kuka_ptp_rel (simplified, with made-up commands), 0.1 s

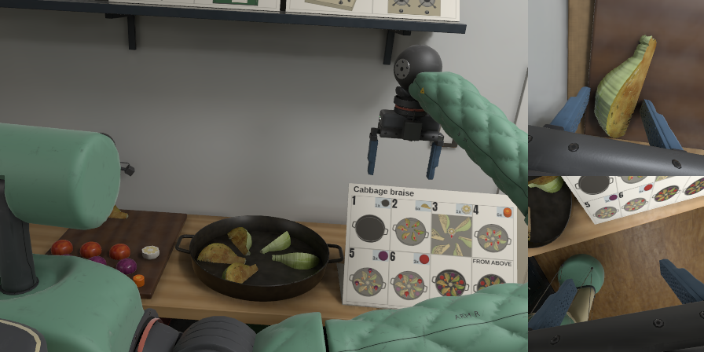R joints 163 77 -128 111 -65 116 -146, 529 -546 380, 0 0 -100, 0 -100 0, 110. L joints 100 39 -104 80 -81 84 -52, 925 269 34, 0 0 -100, -100 1 0, 67. Torso joints 536. Camera -409 -330 705, 93 6 -36, 9 -99 5

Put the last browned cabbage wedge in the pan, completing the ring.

L: PTP_REL {A1 -0.09, A2 0.01, A3 -0.02, A4 0.03, A5 -0.05, A6 -0.10, A7 0.02}
